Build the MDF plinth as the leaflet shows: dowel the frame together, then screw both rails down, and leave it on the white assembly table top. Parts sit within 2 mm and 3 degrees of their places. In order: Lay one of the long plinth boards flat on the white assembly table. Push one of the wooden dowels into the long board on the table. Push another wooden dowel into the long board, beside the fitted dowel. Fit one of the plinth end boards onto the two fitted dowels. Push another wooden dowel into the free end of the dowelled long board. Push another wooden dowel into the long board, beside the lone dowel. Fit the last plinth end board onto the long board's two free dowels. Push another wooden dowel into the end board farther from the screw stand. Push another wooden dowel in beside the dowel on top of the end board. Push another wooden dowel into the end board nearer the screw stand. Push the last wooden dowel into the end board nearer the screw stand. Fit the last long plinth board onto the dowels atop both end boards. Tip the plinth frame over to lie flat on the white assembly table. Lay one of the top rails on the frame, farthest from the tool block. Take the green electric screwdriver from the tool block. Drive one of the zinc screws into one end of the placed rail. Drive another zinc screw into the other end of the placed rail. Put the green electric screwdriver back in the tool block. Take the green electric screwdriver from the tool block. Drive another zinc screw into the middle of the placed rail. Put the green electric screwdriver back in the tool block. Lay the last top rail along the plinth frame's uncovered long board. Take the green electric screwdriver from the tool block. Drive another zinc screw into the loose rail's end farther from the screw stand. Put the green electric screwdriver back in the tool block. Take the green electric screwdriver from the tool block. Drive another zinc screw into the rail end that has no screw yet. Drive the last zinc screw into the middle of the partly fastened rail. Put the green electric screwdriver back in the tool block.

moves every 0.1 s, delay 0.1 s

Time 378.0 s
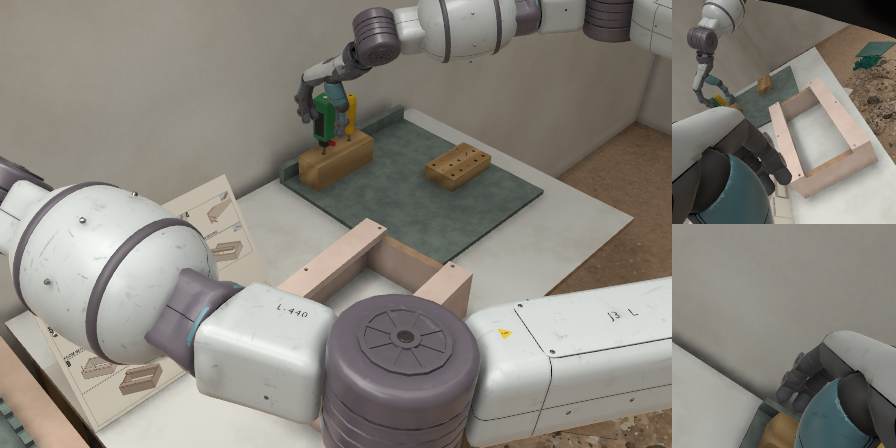C539 R495702584499600499428500570067t521514653i533601655m509601654e630633571 L439666411500600500441500419051t521478653i530407655m506407655e514614337

R498488552501502500500e494497497
R499495550e493501496
R498498546e491501495
R500506534
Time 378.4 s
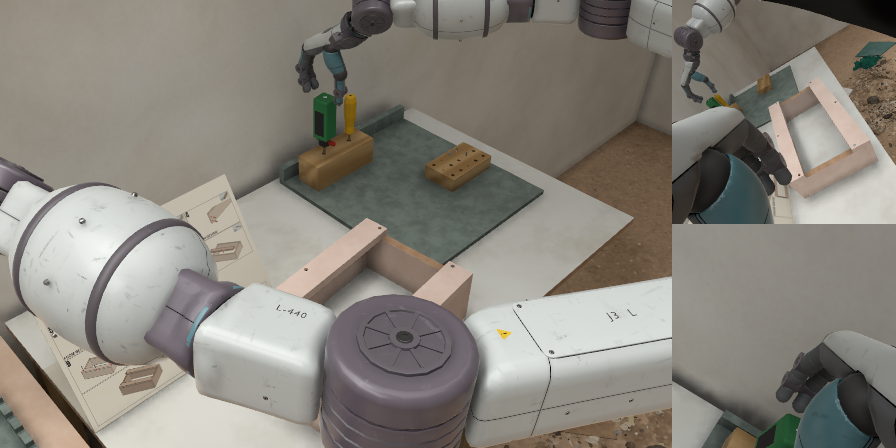C539 R494696607499600500430499571067t521514653i533601655m509601654e627631570 L438666411499600500441500419051t521478653i530407655m506407655e514614337

R501509522
R500505510
R500502503
hold
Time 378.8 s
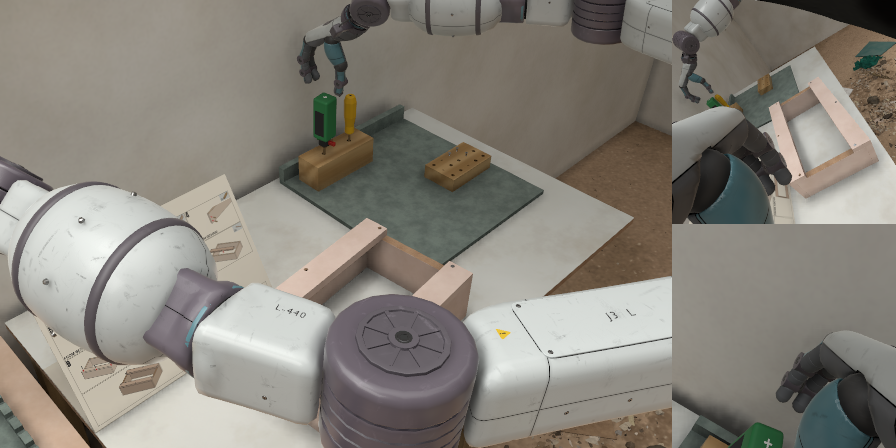C539 R495699618499600500430499571067t521514653i533601655m509601654e625633568 L438666412499600500441500419051t521478653i530407655m506407655e514614337

hold
R500504500500497500500t500502500i500498500m500498500
R500509500500493500500i500499500m500499500
R500513500500490499500t501507500i500497500m500497500
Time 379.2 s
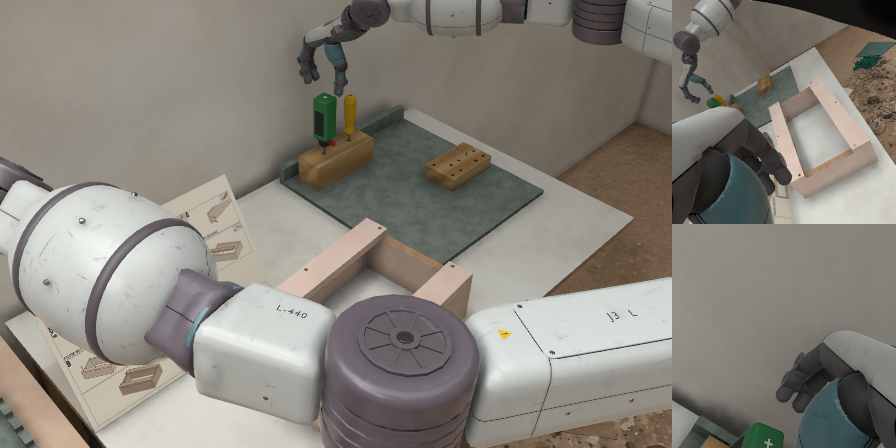C539 R495699618499600501429499570066t521514653i533601655m509601654e625633568 L438666411499600500441500419051t521478653i530407655m506407655e514614337

R500516500500490500500t500501500i500499500m500499500
R500522499500492500500t500502500
R500529499499494500500t500508499i500495499m500495499
R500532500t500501500i500499500m500499500
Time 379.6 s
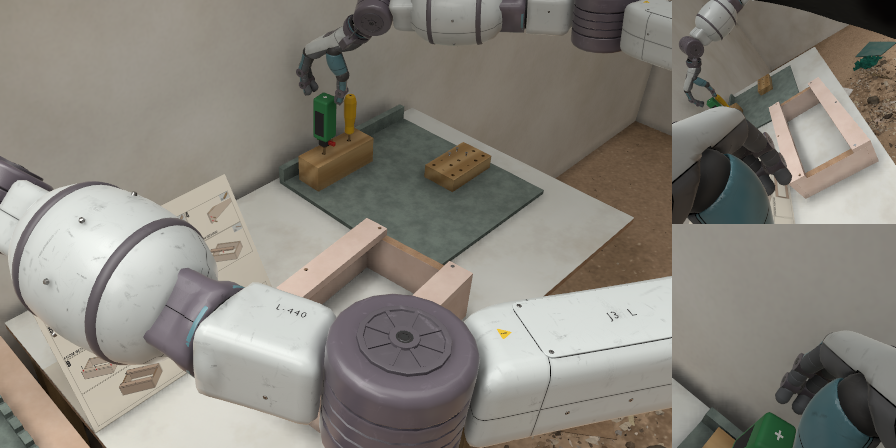C539 R495707618500600501420499560061t521518653i533599655m509599654e625638568 L438666411499600500441500419051t521478653i530407655m506407655e514614337

R500533501t500504500i500498500m500498500e495513495
R500532500t500496501i500501501m500501501
R500530499501500500500
R500525500
